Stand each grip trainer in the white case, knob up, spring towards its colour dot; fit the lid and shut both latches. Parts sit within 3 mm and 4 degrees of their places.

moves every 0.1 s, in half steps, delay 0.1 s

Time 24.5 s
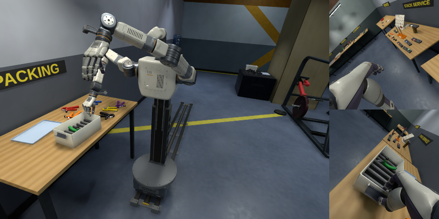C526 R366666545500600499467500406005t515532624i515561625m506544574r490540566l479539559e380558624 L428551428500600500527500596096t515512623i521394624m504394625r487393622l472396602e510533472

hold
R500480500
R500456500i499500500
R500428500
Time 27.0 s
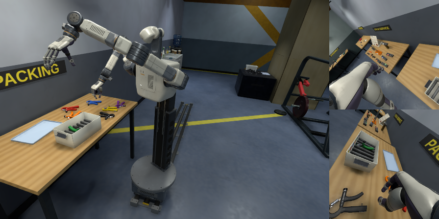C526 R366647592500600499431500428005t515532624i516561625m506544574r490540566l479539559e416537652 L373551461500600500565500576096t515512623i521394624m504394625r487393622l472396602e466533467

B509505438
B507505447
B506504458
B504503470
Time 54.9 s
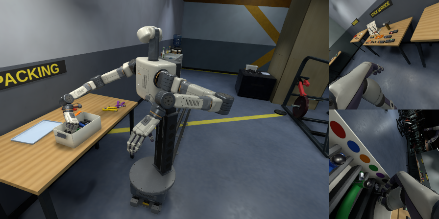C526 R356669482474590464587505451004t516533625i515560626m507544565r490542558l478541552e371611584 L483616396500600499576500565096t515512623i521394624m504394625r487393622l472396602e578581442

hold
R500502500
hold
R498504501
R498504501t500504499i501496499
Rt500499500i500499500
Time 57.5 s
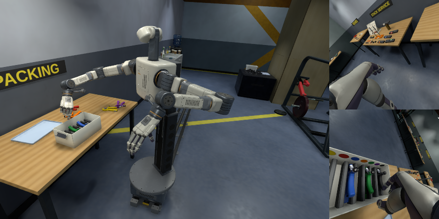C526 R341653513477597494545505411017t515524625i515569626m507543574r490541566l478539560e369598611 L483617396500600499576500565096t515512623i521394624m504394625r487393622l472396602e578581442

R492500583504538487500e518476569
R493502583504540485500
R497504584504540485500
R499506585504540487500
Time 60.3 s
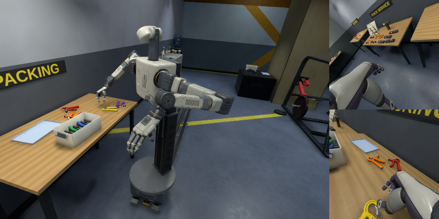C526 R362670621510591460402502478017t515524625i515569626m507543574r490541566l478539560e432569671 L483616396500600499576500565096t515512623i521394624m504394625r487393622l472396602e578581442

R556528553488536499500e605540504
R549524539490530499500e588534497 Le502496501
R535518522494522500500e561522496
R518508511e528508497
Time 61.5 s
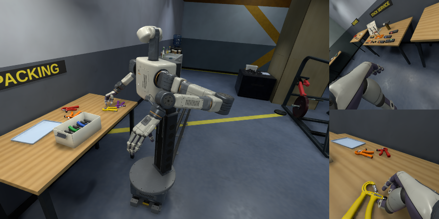C526 R373685631501586450400501501014t515526625i515567626m507543574r490541566l478539560e456589671 L483617396500600499576500565096t515512623i521394624m504394625r487393622l472396602e578581442

R502532501
R500516500
hold
hold
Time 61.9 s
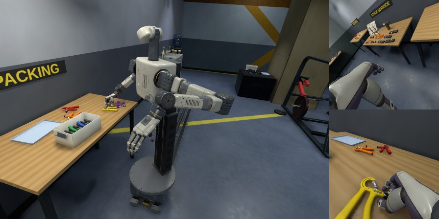C526 R373689631501586450400501501014t515526625i515567626m507543574r490541566l478539560e456594670 L483617396500600499576500565096t515512623i521394624m504394625r487393622l472396602e578581442

Rt500506500i500493500
hold
Ri501492499
Rt500506500i501490499
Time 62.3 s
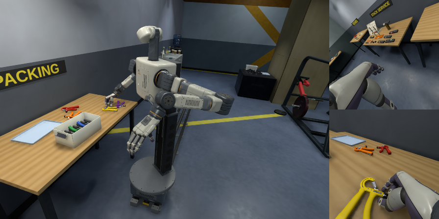C526 R373689631500586450400501501006t515531625i516562626m507543574r490541566l478539560e456594670 L483617396500600499576500565096t515512623i521394624m504394625r487393622l472396602e578581442

hold
Rt499503499i500496499
Rt500507497i501492496m500500498r500500498l501500498
Rt500509496i501489495m500500497r500500497
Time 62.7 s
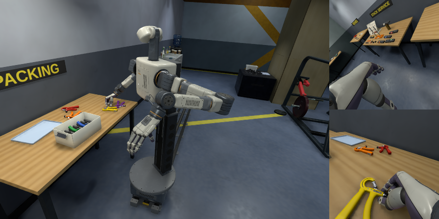C526 R373689631501586450400501501004t516532625i516560626m507543574r490541565l478539559e456594670 L483617396500600499576500565096t515512623i521394624m504394625r487393622l472396602e578581442

Rm500500497l501500497
Rt500510497i502490497m500500497r500500497
Rm500500497r500500497l501500498
Rm500500497r500500497l500500498
hold
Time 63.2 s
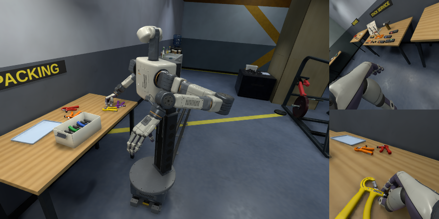C526 R373689631501586450400501501003t516533624i516559625m507544570r490540562l479540556e456594670 L483617396500600499576500565096t515512623i521394624m504394625r487393622l472396602e578581442

Rm500500497r500500497l500500498
R503490497500498500500
R503468490m500500497r500501497l500501498
R501444482t500508498i501492498m500500497l500501498
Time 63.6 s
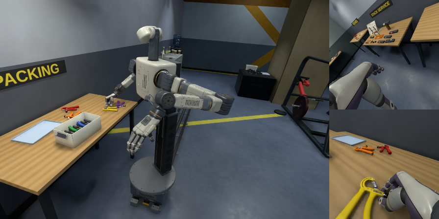C526 R373688631501586450400501500004t516533624i516559625m507544566r491540558l479540554e456593671 L483617396500600499576500565096t515512623i521394624m504394625r487393622l472396602e578581442

R500432471t500505499i500494499m500501499r499502500l500501499
R502426463t500506499
R501418461t502508498i501493498m500500502l500500501
R496418470500496500500t502509498i501492497m500500501
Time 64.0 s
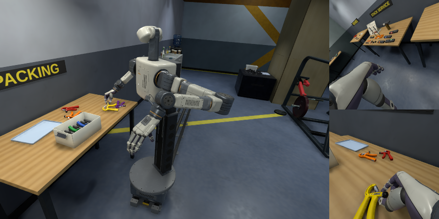C526 R374675625501587450400501500005t514532624i516559626m507545565r490542558l478541552e454581673 L483617396500600499576500565096t515512623i521394624m504394625r487393622l472396602e578581442

R489422480502492501500t502510497i501491497
R477438485504482501500m500500499r500500499l500501499
R465456484504470499500t502510498
R456472478506462500500m500500498
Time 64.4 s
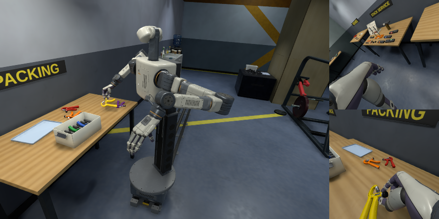C526 R370660621506588453401501489004t514532624i516559626m507544565r490542557l478542552e448565673 L483617396500600499576500565096t515512623i521394624m504394625r487393622l472396602e578581442

R454478471508458500500
R458480465508458502500
R463478461508458502500
R469478456508460502500
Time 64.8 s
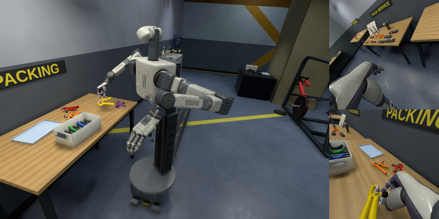C526 R362656615518590461408502462004t514532625i516559626m507544563r490542557l478542552e437566672 L483617396500600499576500565096t515512623i521394624m504394625r487393622l472396602e578581442

R474478453508460502500
R476480452507458504500
R478480452507458504500
R481480449507458504500
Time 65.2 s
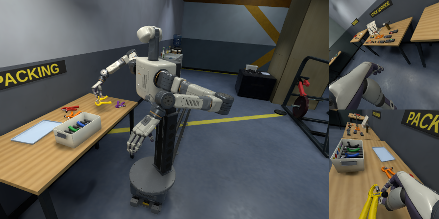C526 R358652606525593472422502438004t514532625i516559626m507544563r490542557l478542552e426567670 L483617396500600499576500565096t515512623i521394624m504394625r487393622l472396602e578581442

R483480448507460504500
R486480446507460506500t503510497r500501499
R488480447505458505500
R490480445505458505500
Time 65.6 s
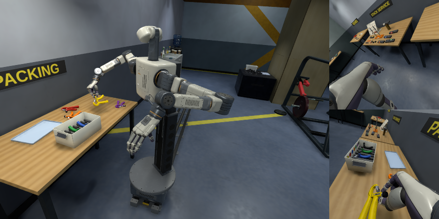C526 R355649597528594482439503421004t515532625i516559626m507544563r490543557l478542552e418569668 L483617396500600499576500565096t515512623i521394624m504394625r487393622l472396602e578581442

R490482445504458507500
R494484446504460507500
R497484445504460507500
R499484446504458507500
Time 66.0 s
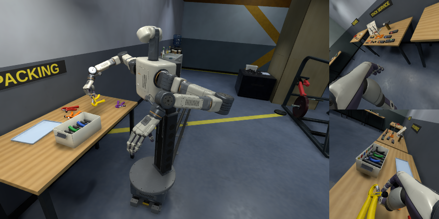C526 R354645586526596494466503406004t516532625i516559626m507544563r490543557l478542552e406573662 L483617396500600499576500565096t515512623i521394624m504394625r487393622l472396602e578581442

R499484444504458507500
R500484446502460507500
R501486444502460507500
R503486445502458509500
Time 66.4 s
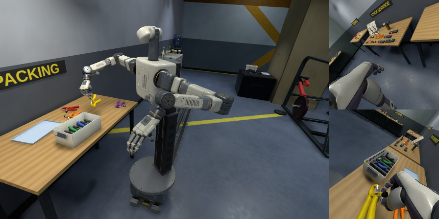C526 R354643577523597502490504401004t516532625i516559626m507544563r490543557l478542552e399575658 L483617396500600499576500565096t515512623i521394624m504394625r487393622l472396602e578581442

R507486446500458508500
R509486446500458508500
R509488446500458508500
R511488445500460508500
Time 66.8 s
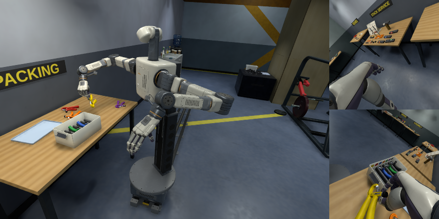C526 R355640567515599508518505402004t516532625i516559626m507544563r490543557l478542552e390577650 L483617396500600499576500565096t515512623i521394624m504394625r487393622l472396602e578581442

R513490446498460508500
R515490446498458508500
R516490449498458508500
R518490449496458507500
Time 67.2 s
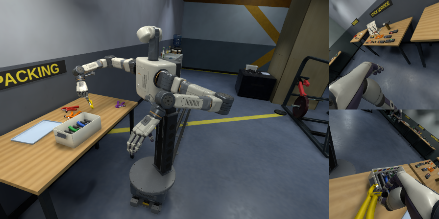C526 R357638556507599510544505410004t516532625i516559626m507544563r490543557l478542552e382579642 L483617396500600499576500565096t515512623i521394624m504394625r487393622l472396602e578581442

R520494450496460507500
R524496451496458507500e469502454
R526496451496458507500e471500455
R529496454494460507500
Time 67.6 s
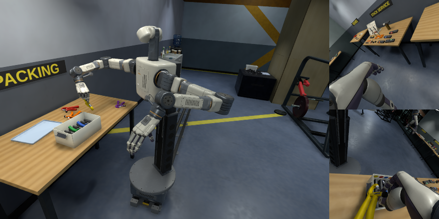C526 R361637547500600508567506426004t516532625i516559626m507544563r490543557l478542552e376581633 L483616396500600499576500565096t515512623i521394624m504394625r487393622l472396602e578581442

R531498455494460507500
R534500460494458507500
R539504463493458504500
R540506468493460504500
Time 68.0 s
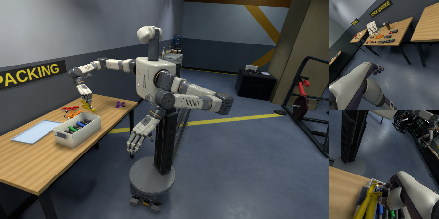C526 R368637537493600502587507450004t516532625i516559626m507544563r490543557l478542552e370582623 L483617396500600499576500565096t515512623i521394624m504394625r487393622l472396602e578581442

R539508473493464502500t500510497
R530506483495474503500
R517504492498486501500
hold
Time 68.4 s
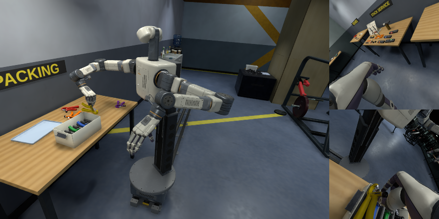C526 R374639533492600497594507467004t516532625i516559626m507544563r490543557l478542552e369583618 L483617396500600499576500565096t515512623i521394624m504394625r487393622l472396602e578581442

hold
hold
R501498498512502495500
R499498496525502492500t500508498i501493498m500500501e485492458
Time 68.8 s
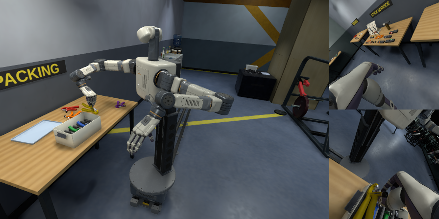C526 R374639533492600497594507467004t516532625i516559626m507544563r490543557l478542552e369584618 L483617396500600499576500565096t515512623i521394624m504394625r487393622l472396602e578581442

R498500493532502490500r500499501
R496500493534502489500l501499501
R498500493535502487500t500508498m499500501
R500500494537502487500r500500501
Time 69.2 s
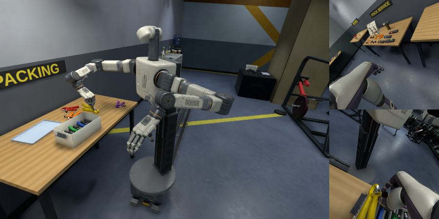C526 R374639533499598518594507467004t515532625i516559626m507544564r490542557l478541552e366583609 L483617396500600499576500565096t515512623i521394624m504394625r487393622l472396602e578581442

R499502496537502487500m500500501
R498502493537502487500i501494498m500500501
R497502495532502488500
R499502496525500490500
